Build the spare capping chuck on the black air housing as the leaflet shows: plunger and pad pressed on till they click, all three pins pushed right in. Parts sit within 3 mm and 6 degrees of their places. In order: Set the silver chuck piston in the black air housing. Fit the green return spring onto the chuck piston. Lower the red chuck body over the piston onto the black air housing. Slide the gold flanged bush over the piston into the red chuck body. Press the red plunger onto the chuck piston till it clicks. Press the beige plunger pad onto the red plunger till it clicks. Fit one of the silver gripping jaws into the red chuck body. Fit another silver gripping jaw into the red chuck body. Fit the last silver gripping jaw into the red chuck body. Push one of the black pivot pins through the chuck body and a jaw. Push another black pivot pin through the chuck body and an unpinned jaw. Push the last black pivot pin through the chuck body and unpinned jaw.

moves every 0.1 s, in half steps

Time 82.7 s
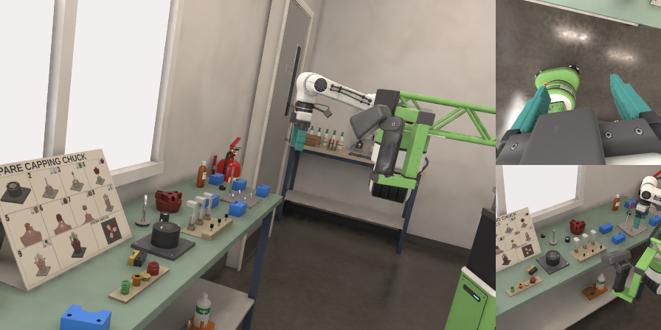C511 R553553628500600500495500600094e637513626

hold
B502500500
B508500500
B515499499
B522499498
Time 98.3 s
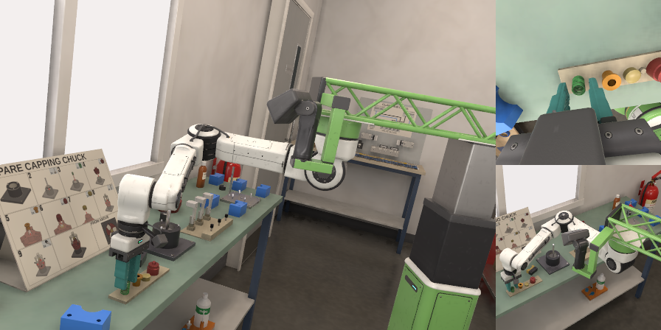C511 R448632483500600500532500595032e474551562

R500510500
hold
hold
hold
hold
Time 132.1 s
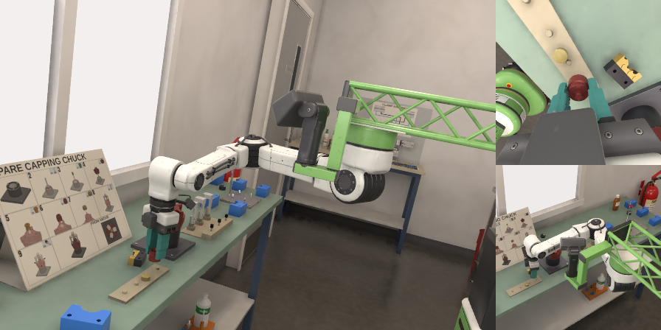C511 R458624516500600500423500564031e512556581

R497406562500530500500e532436534
R495406582499536498500
R497412592499538498500
R493422601500540500500
R493430608502538499500
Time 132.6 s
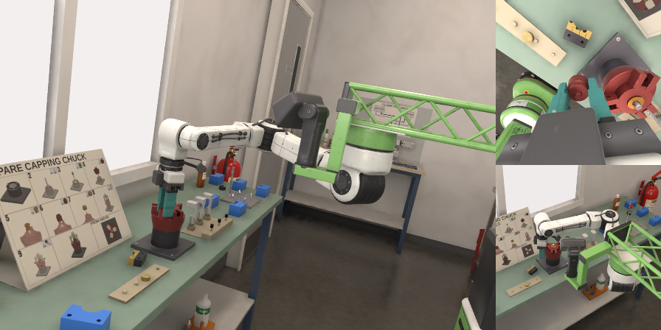C511 R457601539500600500448500585031e524542591

R494442609502536499500e549466532
R495456607500534500500e545468527
R495478594500528500500
R497500573500518500500
R497516541502508499500
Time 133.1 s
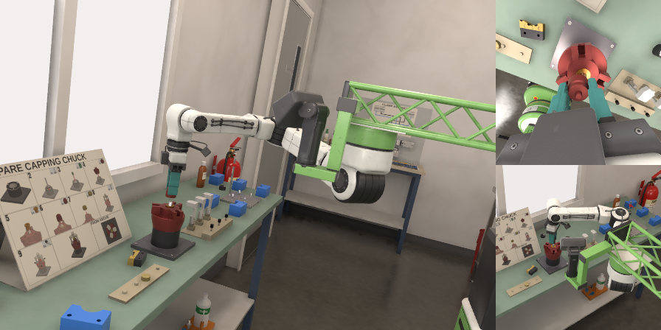C511 R456595563500600500469500595031e534537597

R499520517
R499514503
hold
hold
hold
R502500499498502501500
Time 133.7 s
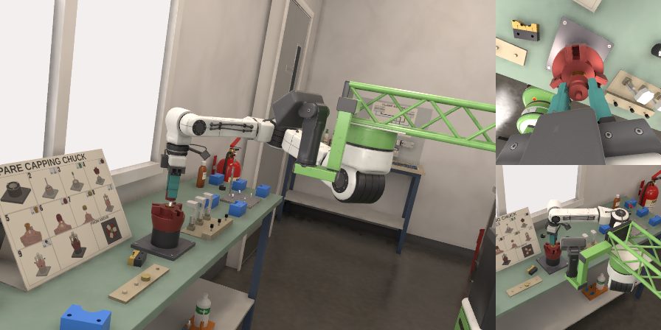C511 R456597564500600500470500595031e534539598

R502504499
R503508501
R501510502
R500510500
R500510500
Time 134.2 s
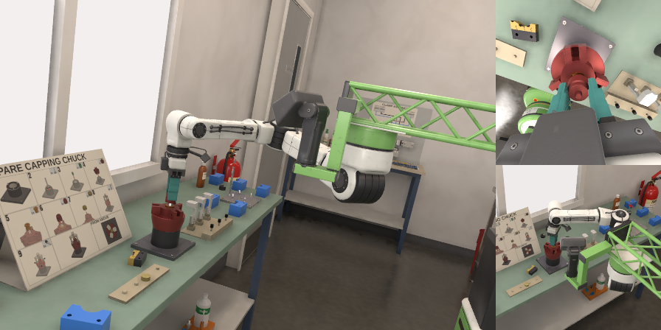C511 R456600564500600500470500596031e535541598

R500510500
R500510500
R500510500
R502510499
R500512500
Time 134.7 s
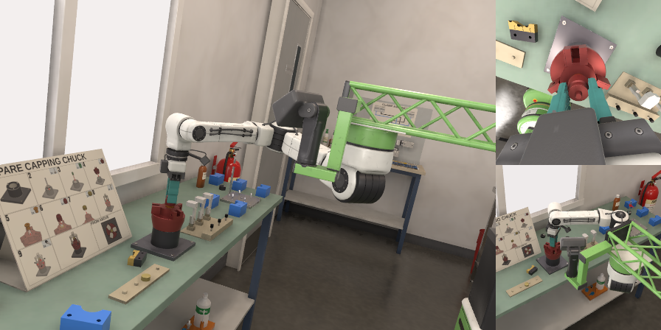C511 R456602564500600500470500596031e535542599

R500516500
R500520500
hold
R500520500
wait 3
R500516500
R500512500
R500508500e503498501
R500502500e503496501
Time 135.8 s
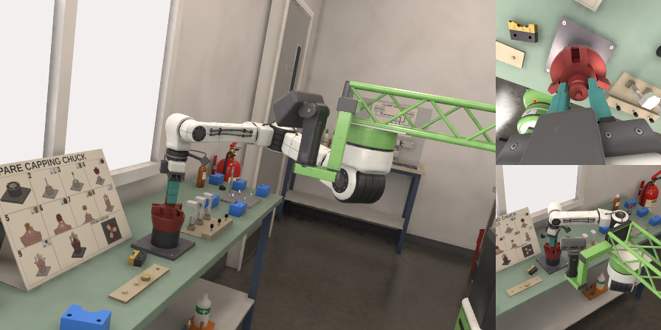C511 R456602564500600500470500596031e535542599

R500498500e504492501
R500496500e502494499
R500494500
hold
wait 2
R502498499
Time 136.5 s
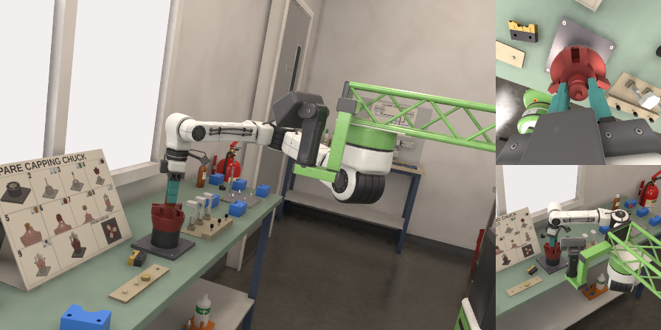C511 R456602564500600500470500596031e535541598

R502500499500500500510
hold
R500500500
hold
hold
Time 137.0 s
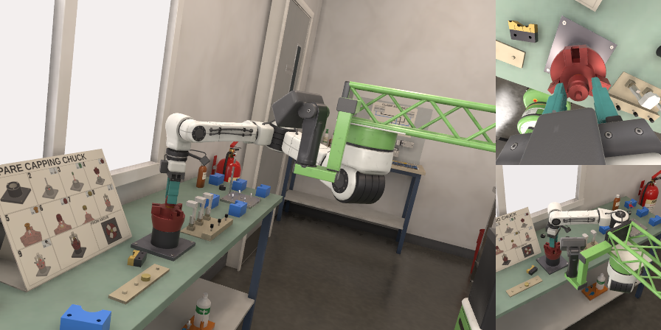C511 R456602564500600500470500596041e535541598

hold
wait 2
R500488500
R500474500500500500493
R501454497
R501444491500498500500
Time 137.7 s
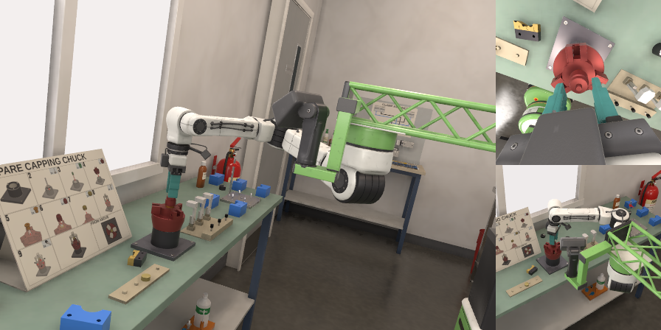C511 R456595563500600500470500595041e535539598

R502454468500490500500
R500478437500480500500e477484482
R500506405500464500500e462498475
R500528386500450500500e449514466
R502546377500442500500e443528462
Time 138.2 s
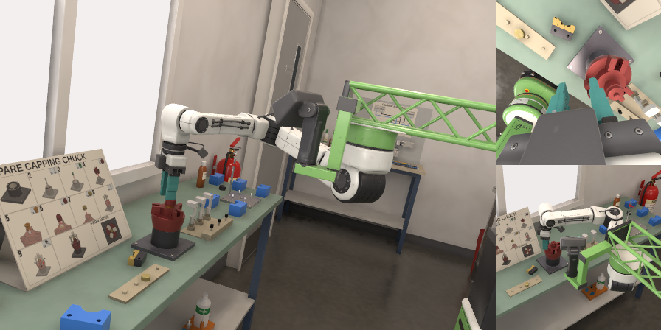C511 R456595542500600500444500583034e527537593

R502556377498440501500e439534455
R503566381498440501500e439538451
R502572386500440500500
R503580394501440502500
R500588405499444503500
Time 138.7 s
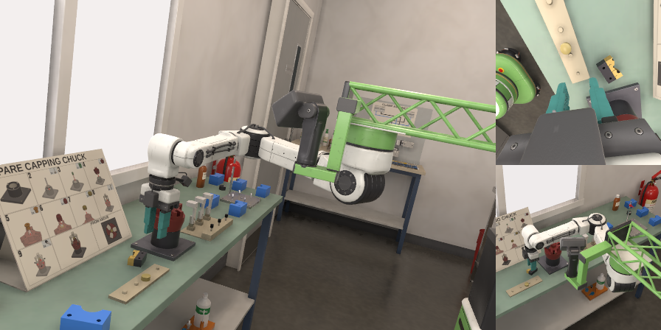C511 R456614513500600500409500541034e512547580

R501588428498454501500
R501580453500468500500e477540468
R501558477500484500500e487526481
R501536491
R500518500
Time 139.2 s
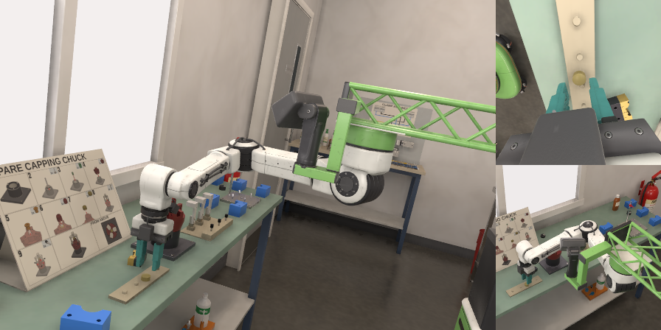C511 R456629504501600500402501522034e506558572

hold
R500500500
R500498500500498500500
hold
hold
hold
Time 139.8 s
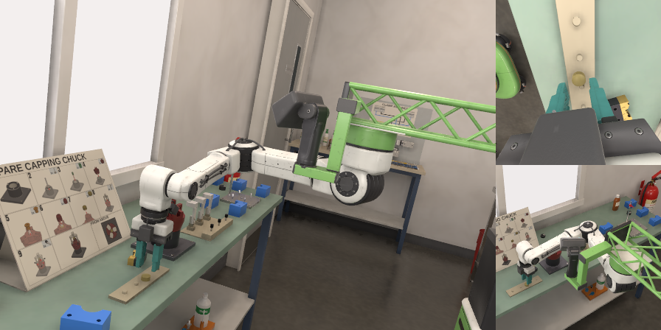C511 R456630504501600500402501521034e506558572

R500506500
R500514500
R500526500501500502500
R500532500
R501530497
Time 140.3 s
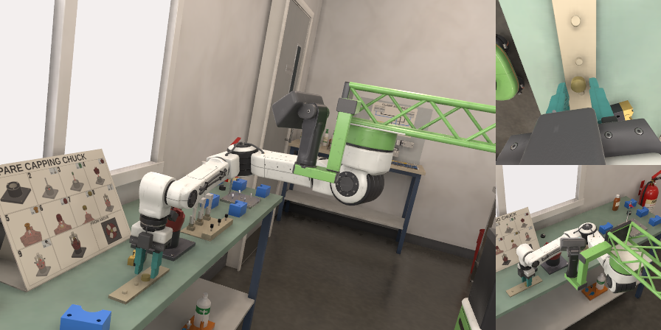C511 R455635504500600500402500522034e506561572

R501520497500500500466
R500508500
hold
hold
R500500500
